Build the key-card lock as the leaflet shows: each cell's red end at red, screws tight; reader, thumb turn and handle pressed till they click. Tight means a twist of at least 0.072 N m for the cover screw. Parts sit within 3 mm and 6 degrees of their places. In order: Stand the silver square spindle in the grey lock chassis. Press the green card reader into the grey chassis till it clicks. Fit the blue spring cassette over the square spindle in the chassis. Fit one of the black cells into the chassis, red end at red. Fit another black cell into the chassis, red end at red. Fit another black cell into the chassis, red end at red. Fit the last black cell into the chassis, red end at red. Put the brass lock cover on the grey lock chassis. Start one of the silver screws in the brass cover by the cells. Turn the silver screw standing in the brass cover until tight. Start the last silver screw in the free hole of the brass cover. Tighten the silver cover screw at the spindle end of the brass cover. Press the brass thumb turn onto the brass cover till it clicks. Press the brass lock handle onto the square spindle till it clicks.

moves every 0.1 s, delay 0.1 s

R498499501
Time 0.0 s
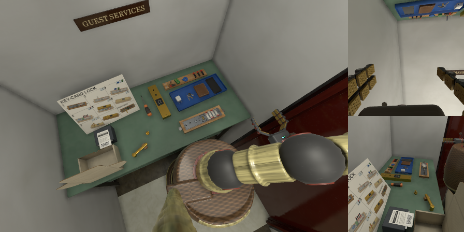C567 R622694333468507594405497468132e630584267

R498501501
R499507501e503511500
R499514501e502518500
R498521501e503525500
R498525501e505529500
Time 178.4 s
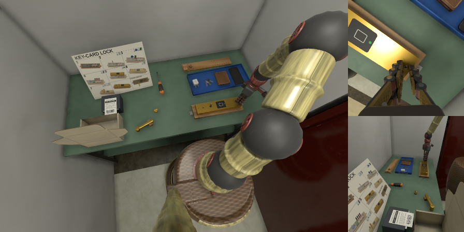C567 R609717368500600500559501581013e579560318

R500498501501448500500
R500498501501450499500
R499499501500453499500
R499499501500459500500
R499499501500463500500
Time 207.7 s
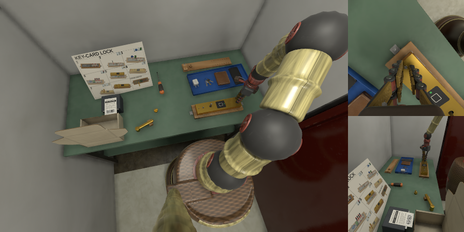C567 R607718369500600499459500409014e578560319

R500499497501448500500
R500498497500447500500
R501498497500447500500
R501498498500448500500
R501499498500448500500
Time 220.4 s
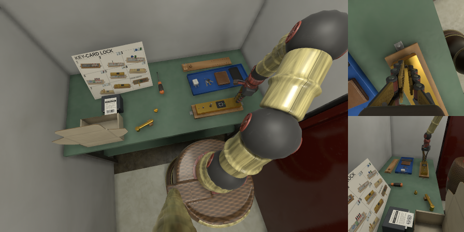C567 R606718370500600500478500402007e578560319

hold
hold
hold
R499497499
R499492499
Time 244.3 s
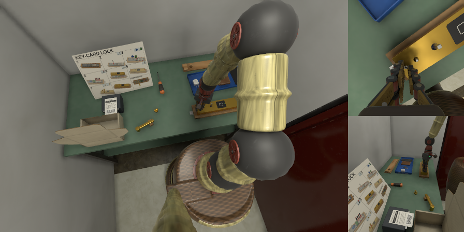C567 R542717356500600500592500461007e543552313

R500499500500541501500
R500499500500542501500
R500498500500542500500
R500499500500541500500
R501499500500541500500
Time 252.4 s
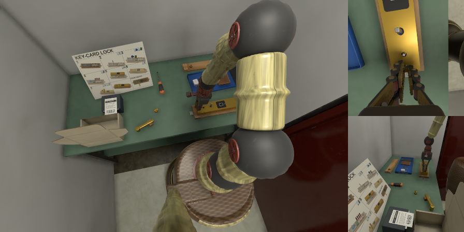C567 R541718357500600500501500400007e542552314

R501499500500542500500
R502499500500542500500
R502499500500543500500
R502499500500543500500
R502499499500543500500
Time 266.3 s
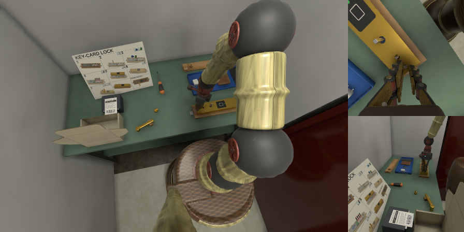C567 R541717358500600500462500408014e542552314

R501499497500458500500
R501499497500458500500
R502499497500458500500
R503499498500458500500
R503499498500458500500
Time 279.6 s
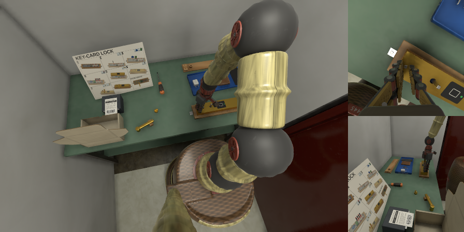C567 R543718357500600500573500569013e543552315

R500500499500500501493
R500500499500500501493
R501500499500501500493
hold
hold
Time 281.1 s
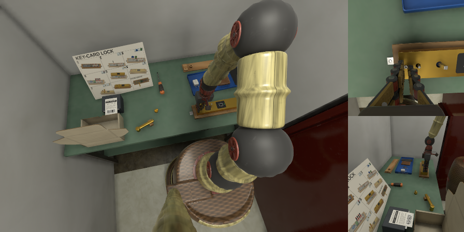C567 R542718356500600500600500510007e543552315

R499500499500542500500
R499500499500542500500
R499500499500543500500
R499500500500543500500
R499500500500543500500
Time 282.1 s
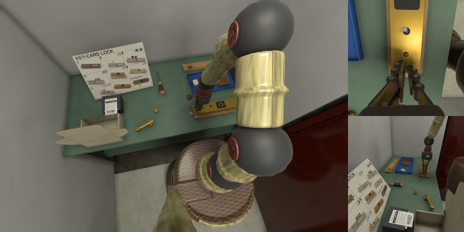C567 R541719357500600500517500401007e542552315

R500500500500544500500
R501500500500543500500
R501500500500543500500
R501500500500543500500
R501500500500543500500
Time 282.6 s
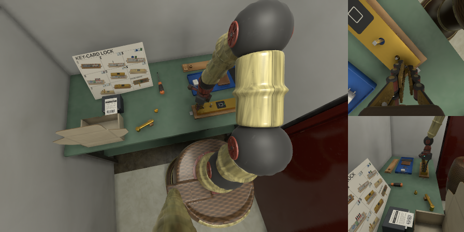C567 R541719358500600500444500417007e542553316

R501500500500544500500
R502500500500544500500
R501500499500534500500
R500500499500518500500
hold
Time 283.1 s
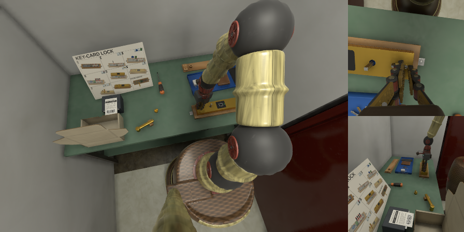C567 R542719359500600500405500469007e542553316

hold
R500500498500501500510
R500500498500501500506
hold
hold
hold
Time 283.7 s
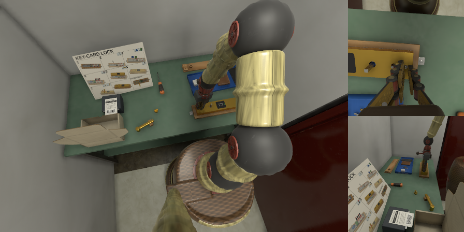C567 R542718359500600500404500471009e542553316

R500500499
R500500499500498501500
R500500498500484501500
R499500498500469500500
R499500498500461500500
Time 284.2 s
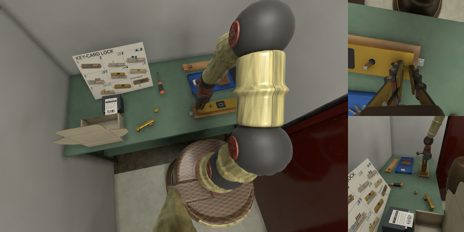C567 R541718359500600500410500457013e543553316

R499499498500459500500
R499499497500459500500
R499499496500459500500
R500499496500459500500
R500499496500458500500
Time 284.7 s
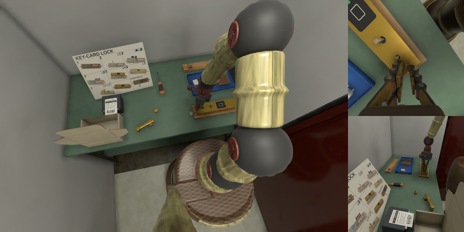C567 R541718358500600500462500408013e542553315

R500499497500458500500
R501499497500458501500
R501499498500458501500
R502499498500458500500
R502499498500457500500
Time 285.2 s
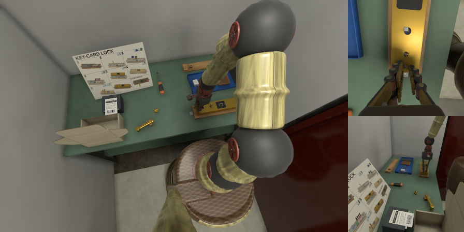C567 R541718357500600500529500404013e542552315

R502499498500457500500
R502499498500458500500
R502499498500458500500
R503499498500458500500
R503499498500458500500
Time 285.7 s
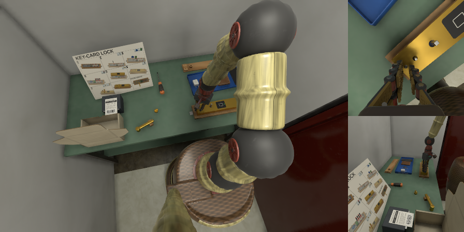C567 R542718356500600500591500458013e543552314

R503499499500458500500
R502500499500459500500
R502500500500459500500
R502500500500460500500
R503500500500460500500
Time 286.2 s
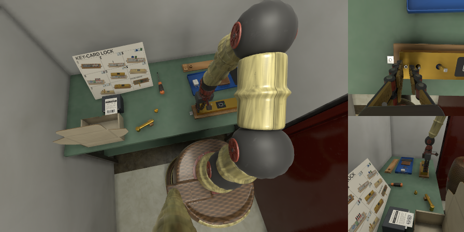C567 R542718356500600500597500524013e543552315

R502500501500462500500
R502500500500475500500
hold
hold
hold
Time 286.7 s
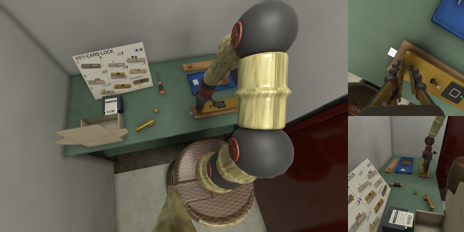C567 R543718357500600500573500569013e543552315

R500500499500500500493
R500500499500500500493
R500500499500501500493
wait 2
R501500499500500500495
hold
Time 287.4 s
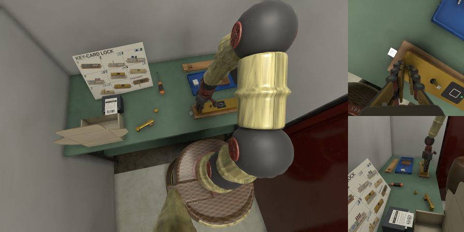C567 R543718356500600500573500569008e543552315

hold
hold
hold
R500500499500510500500
R500500498500527500500
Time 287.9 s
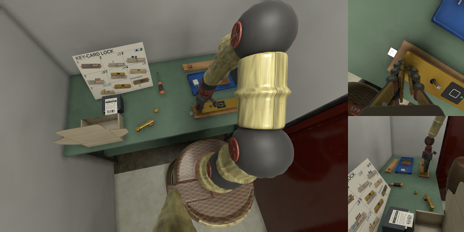C567 R543718356500600500573500568007e543552315

R499500498500540500500
R499500498500544500500
R499500498500545500500
R498500499500545500500
R499500499500545500500
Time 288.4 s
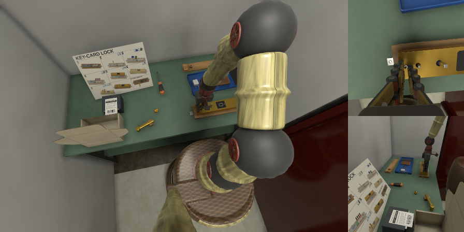C567 R542718356500600500600500504007e543552315

R499500499500544501500
R499500499500545501500
R499500499500545500500
R499500500500545500500
R499500500500545500500
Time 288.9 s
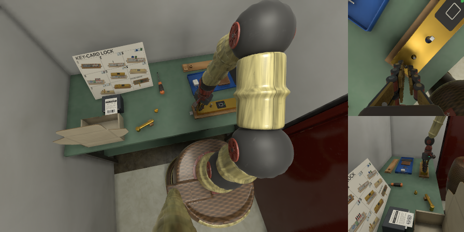C567 R541718356500600500574500432007e543552315

R499500500500545500500
R500500500500545500500
R500500500500545501500
R500500500500545500500
R500500500500545500500
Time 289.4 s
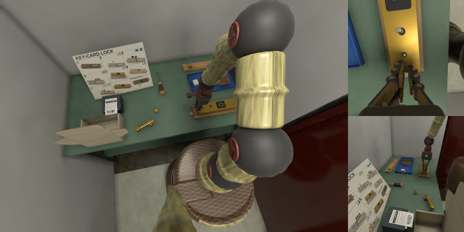C567 R541719357500600500504500400007e542553315

R501500500500545500500
R501500500500545501500
R501500500500545500500
R501500500500545500500
R501500500500544500500
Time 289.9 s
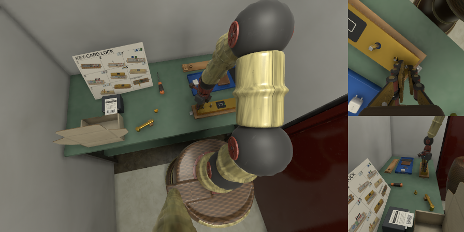C567 R541719358500600500431500427007e542553316

R501500499500535500500
R500500499500519500500
hold
hold
R500500498500501501510
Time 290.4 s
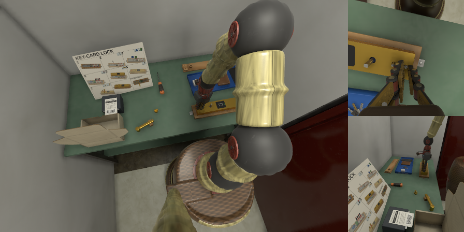C567 R541719359500600500409500459007e542553316

R500500498500501501506
R500500498500501500500
hold
hold
hold
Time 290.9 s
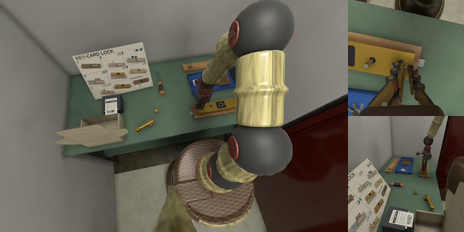C567 R541718359500600500409500459011e542553316

R500500499500498500500
R500500498500485500500
R500500498500470500500
R500500497500462500500
R500500496500462500500
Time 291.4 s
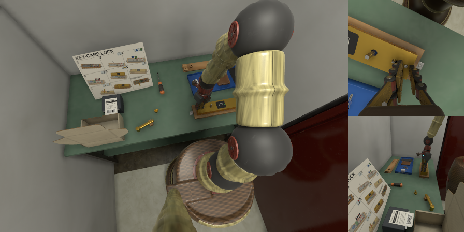C567 R541718359500600500424500435013e542553316

R500501497500476500500
R501501497500491500500
hold
hold
R501500498499500500493
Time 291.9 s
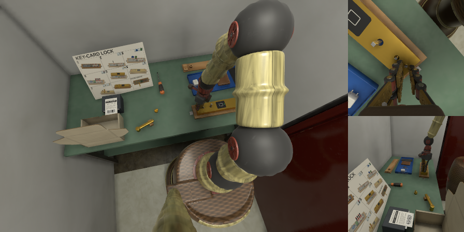C567 R541718358500600500446501416013e542553316

R501500498499500500493
R501500498500500500493
hold
hold
R501500499500501500490
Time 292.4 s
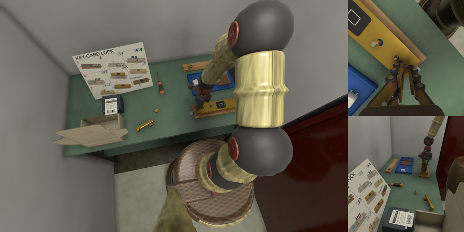C567 R541718358500600500446501416008e542553316

hold
hold
hold
hold
R501500499500503501500
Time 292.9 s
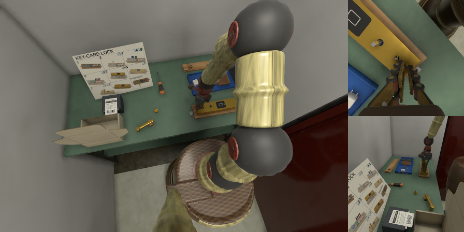C567 R541718358500600500446500416007e542553316

R501500499500513501500
R502500500500525500500
R502500500500531500500
R502500500500532500500
R502500500500533500500
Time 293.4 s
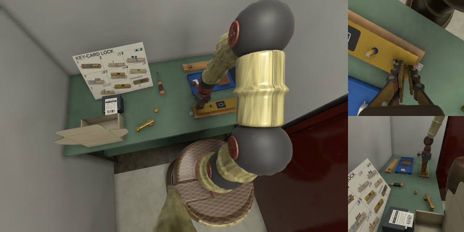C567 R541718359500600500425500434007e543553316

R502500500500531500500
R501500499500520500500
R501500499500509500500
hold
hold
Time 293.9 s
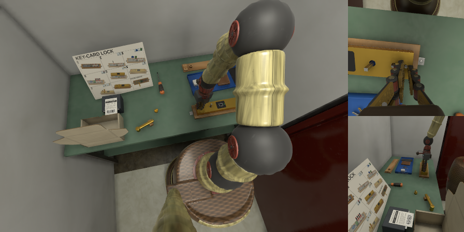C567 R542718359500600500405500469007e543553316

R500500499500501500510
R500500499500501500509
hold
hold
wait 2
R501500499
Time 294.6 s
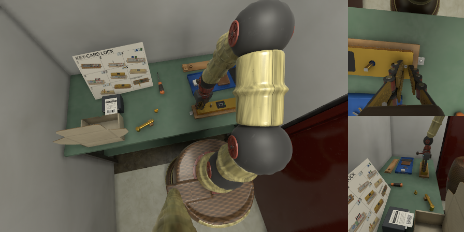C567 R542718359500600500405500469015e543553317

R501497499
R501493498
R501482498
R501472499
R500471500
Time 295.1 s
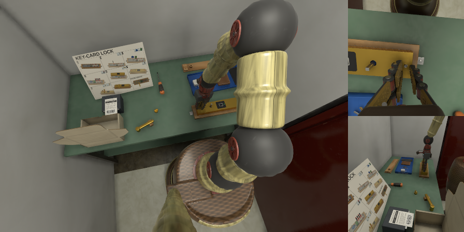C567 R542717358500600500405500470016e543551313

R500479498
R500489499
hold
R501499500
hold
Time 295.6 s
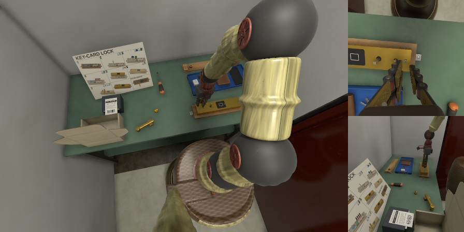C567 R541707359500600500405500470016e543545308

hold
hold
hold
hold
R501499499
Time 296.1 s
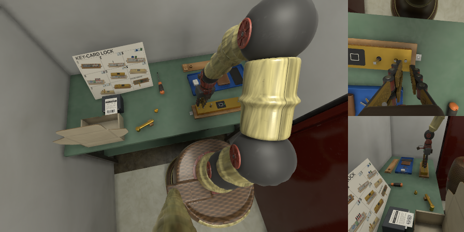C567 R542707359500600500405500470016e543545307

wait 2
R500494498500498500503
R499489498501495500500
R497481499502492500500
R492478499503489500500
R483481500504485500500
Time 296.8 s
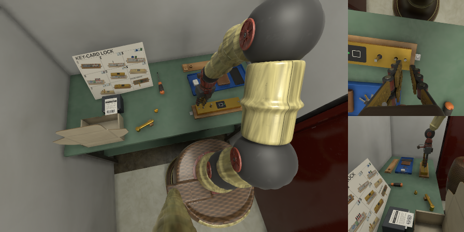C567 R541703358500600501407501464019e543543303

R474488500505483500500
R470498500506482500500
R470504500506482501500
R472508500504482501500
R473508499502481500500
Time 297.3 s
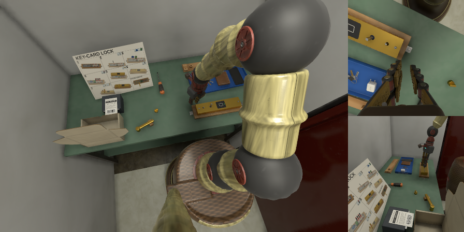C567 R530699359500600509420505441019e538541297

R473507499501481499500
R472506499501481500500
R473505499501481500500
R473504499501481499500
R473501500501481499500
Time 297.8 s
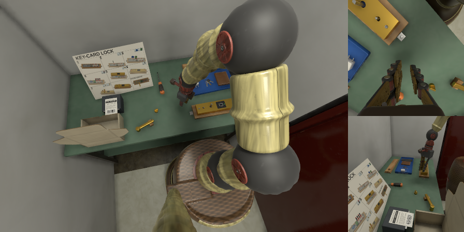C567 R513703359497599512447509415019e531543300

R473501499500481500500
R474501499501481500500
R473500500501481500500
R472498499501481500500
R472498499501482500500
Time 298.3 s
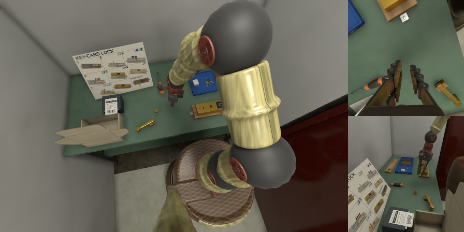C567 R499705360495599512480511403019e524545302

R472496499501482499500
R471495499500481498500
R471495499498481498500
R472498499496482497500
R474502500495484497500
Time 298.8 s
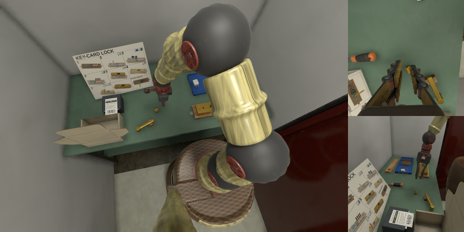C567 R483704360495599510514511402019e517547303

R477508499495486497500
R484514498496488497500
R490516499497489498500
R496515499498491499500
R499513499499493500500
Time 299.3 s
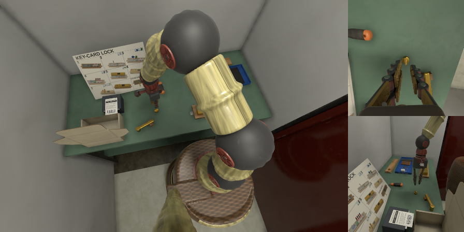C567 R473709360500600501539501408019e508553309

R501509499500495500500
R501505499500497500500
hold
hold
hold
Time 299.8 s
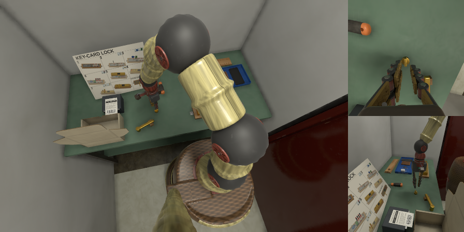C567 R472714360501600500546500411019e506557312

R501499499
hold
R501499500
hold
hold
hold
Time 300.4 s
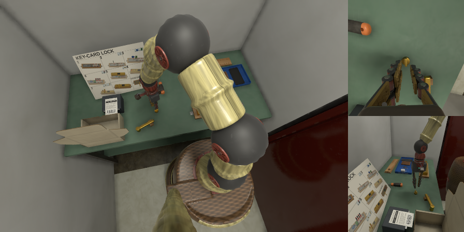C567 R472714360500600500546500411019e506557312

R501502499
R501507499
R501513500500499501500
R501518500
R501522500500499500500
R501522500
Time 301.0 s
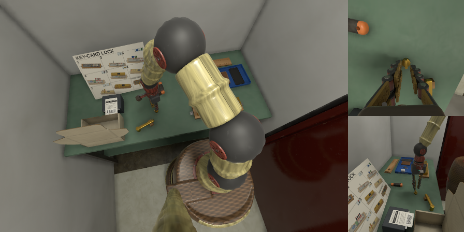C567 R472720360500600500547500412019e504560315

R501518499
R501513499
R501506499
R502502499
hold
